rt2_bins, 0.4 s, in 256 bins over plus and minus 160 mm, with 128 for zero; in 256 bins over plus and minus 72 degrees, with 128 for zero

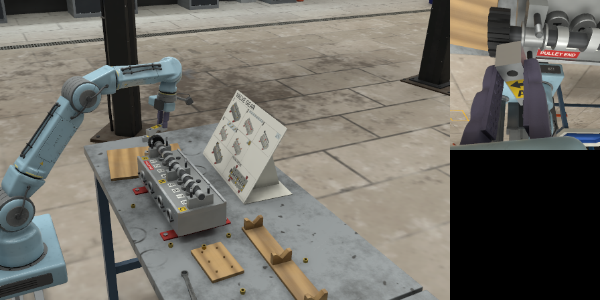R 605 130 224, -16 -4 -99, 32 -95 -2, 19. Base. Camera 71 -1447 922, 40 81 -43, 90 -44 1

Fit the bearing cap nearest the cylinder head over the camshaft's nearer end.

0 129 111 117 124 131 99 255 128 128 128
